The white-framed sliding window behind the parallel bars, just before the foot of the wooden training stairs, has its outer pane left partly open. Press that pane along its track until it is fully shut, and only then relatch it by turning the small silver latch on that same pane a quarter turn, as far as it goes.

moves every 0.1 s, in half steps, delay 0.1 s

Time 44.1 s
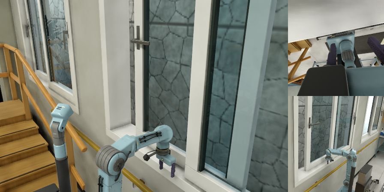C518 R521693522500600500562500421072e465640463

hold
R500498500
R500492500e500492500
R500484500e500482500
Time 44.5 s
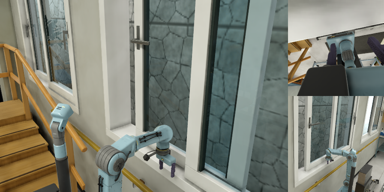C518 R521693522500600500562500421072e465639463

R500476500e500474500
R500468500e500466500
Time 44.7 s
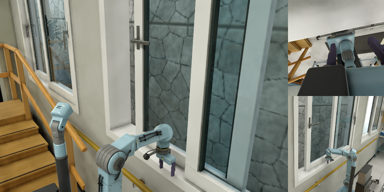C518 R521691522500600500562500421072e465636463

R500460500e500460500
R500454500e500458500
